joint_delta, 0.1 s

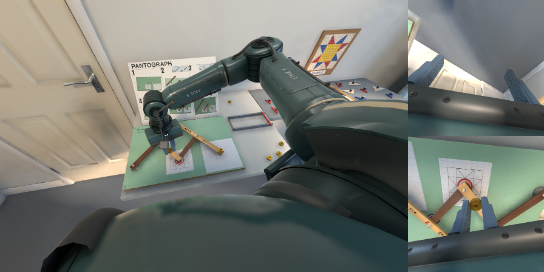R joints 93 33 -109 104 -92 73 -103, 431 -117 91, -1 0 -100, 10 100 0, 20. L joints 125 69 -105 100 -75 105 -149, 415 379 329, 0 0 -100, 0 100 0, 110. Torso joints 450. Base. Head -35 49. Camera 94 -44 535, 54 -37 -75, -57 -82 0

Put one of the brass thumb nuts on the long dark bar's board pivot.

R482386524391519509246480 B500500500
